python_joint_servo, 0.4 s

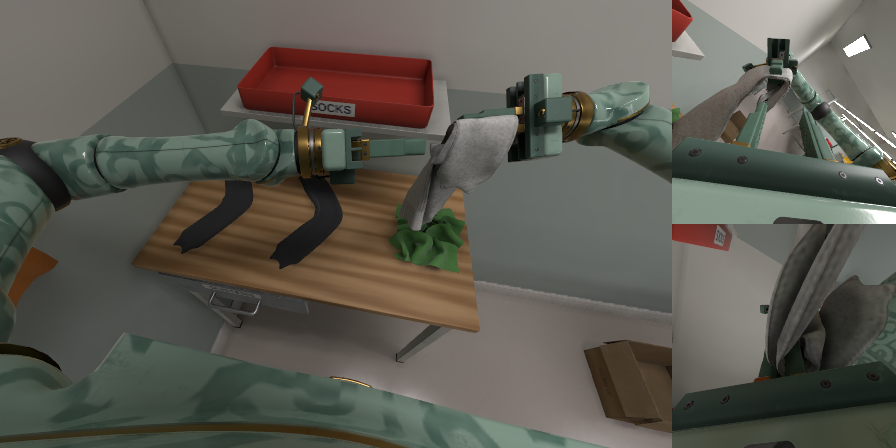R joints 79 45 -78 79 -37 86 25, 480 -108 1214, -27 96 -3, -73 -23 -64, 5. L joints 73 46 -82 122 137 -1 157, 425 -28 1204, 25 -97 2, -74 -18 64, 43. Torso joints 406. Base. Head 11 54. Camera 115 14 1433, 57 12 -81, 20 -98 0
right.servo_j([1.386, 0.786, -1.368, 1.386, -0.645, 1.500, 0.429])
right.gripper.move(0.005)
left.servo_j([1.273, 0.797, -1.436, 2.125, 2.385, -0.014, 2.745])
left.gripper.move(0.043)
torso.move(0.406)
base.move(0.000, 0.000, 0.000)
head.move(0.199, 0.949)

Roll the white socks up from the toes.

right.servo_j([1.426, 0.769, -1.332, 1.360, -0.660, 1.523, 0.220])
right.gripper.move(0.006)
left.servo_j([1.284, 0.799, -1.441, 2.126, 2.268, -0.017, 2.627])
left.gripper.move(0.046)
